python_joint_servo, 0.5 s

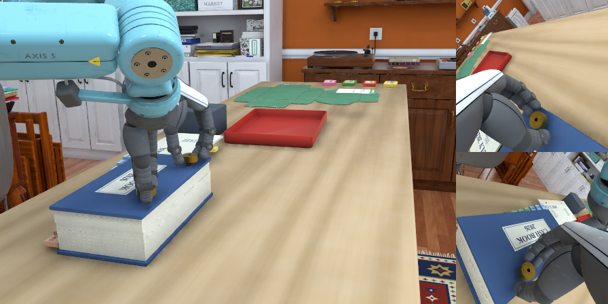R joints 99 15 -91 47 128 -86 -86, 569 -80 90, -1 0 -100, -45 89 0, 33, tips 15 23 124, 24 71 125, 6 71 125. L joints 114 2 -114 75 84 -99 136, 566 81 91, 0 0 -100, -39 -92 0, 32, tips 15 -24 124, 24 -71 125, 7 -71 126. Torso joints 252. Base. Camera 865 -625 309, -30 91 -27, 95 31 -2
right.servo_j([1.728, 0.264, -1.594, 0.827, 2.226, -1.493, -1.506])
right.gripper.move(0.033)
right.move_thumb(0.015, 0.023, 0.124)
right.move_index(0.024, 0.071, 0.125)
right.move_middle(0.006, 0.071, 0.125)
left.servo_j([1.992, 0.037, -1.988, 1.301, 1.475, -1.720, 2.367])
left.gripper.move(0.032)
left.move_thumb(0.015, -0.024, 0.124)
left.move_index(0.024, -0.071, 0.125)
left.move_middle(0.007, -0.071, 0.126)
torso.move(0.252)
base.move(0.000, 0.000, 0.000)

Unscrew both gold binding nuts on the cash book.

right.servo_j([1.820, 0.524, -1.744, 1.347, 2.102, -0.949, -0.760])
right.move_middle(0.006, 0.072, 0.125)
left.servo_j([2.077, 0.224, -2.031, 1.652, 1.259, -1.418, 2.017])
left.move_middle(0.007, -0.070, 0.125)
